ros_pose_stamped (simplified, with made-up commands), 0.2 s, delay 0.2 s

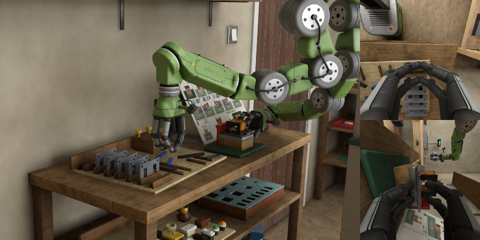R 412 -79 70, 0 100 -9, 0 9 100, 22, tips 18 -20 146, 18 18 146, -18 19 147, -18 -20 146. L 330 504 137, 0 -1 -100, 0 100 -1, 0, tips 18 7 143, 18 -4 144, -18 -5 143, -18 5 144. Base. Camera -520 1608 536, 58 -79 -22, -80 -60 2
right_pose: {position: {x: 0.4121, y: -0.0790, z: 0.0699}, orientation: {x: 0.001, y: 0.739, z: 0.673, w: 0.000}}
right_gripper: {position: 0.0220}
right_thumb: {thumb_x: 0.0185, thumb_y: -0.0200, thumb_z: 0.1462}
right_index: {index_x: 0.0184, index_y: 0.0181, index_z: 0.1463}
right_middle: {middle_x: -0.0184, middle_y: 0.0187, middle_z: 0.1468}
right_ring: {ring_x: -0.0184, ring_y: -0.0201, ring_z: 0.1463}
left_pose: {position: {x: 0.3299, y: 0.5037, z: 0.1366}, orientation: {x: -0.001, y: -1.000, z: 0.004, w: 0.000}}
left_gripper: {position: 0.0000}
left_thumb: {thumb_x: 0.0184, thumb_y: 0.0072, thumb_z: 0.1435}
left_index: {index_x: 0.0184, index_y: -0.0039, index_z: 0.1437}
left_middle: {middle_x: -0.0184, middle_y: -0.0054, middle_z: 0.1434}
left_ring: {ring_x: -0.0184, ring_y: 0.0054, ring_z: 0.1435}
base: {forward: 0.0000, left: 0.0000, turn_left: 0.000}

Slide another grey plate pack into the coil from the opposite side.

right_pose: {position: {x: 0.4122, y: -0.0968, z: 0.0693}, orientation: {x: 0.002, y: 0.775, z: 0.631, w: 0.000}}
right_gripper: {position: 0.0214}
right_thumb: {thumb_x: 0.0185, thumb_y: -0.0185, thumb_z: 0.1464}
right_index: {index_x: 0.0184, index_y: 0.0180, index_z: 0.1463}
right_middle: {middle_x: -0.0184, middle_y: 0.0191, middle_z: 0.1469}
right_ring: {ring_x: -0.0184, ring_y: -0.0194, ring_z: 0.1461}
left_pose: {position: {x: 0.3302, y: 0.5037, z: 0.1366}, orientation: {x: -0.001, y: -1.000, z: 0.004, w: 0.000}}
left_thumb: {thumb_x: 0.0183, thumb_y: 0.0053, thumb_z: 0.1421}
left_index: {index_x: 0.0184, index_y: 0.0009, index_z: 0.1416}
left_middle: {middle_x: -0.0184, middle_y: -0.0012, middle_z: 0.1411}
left_ring: {ring_x: -0.0184, ring_y: 0.0012, ring_z: 0.1412}
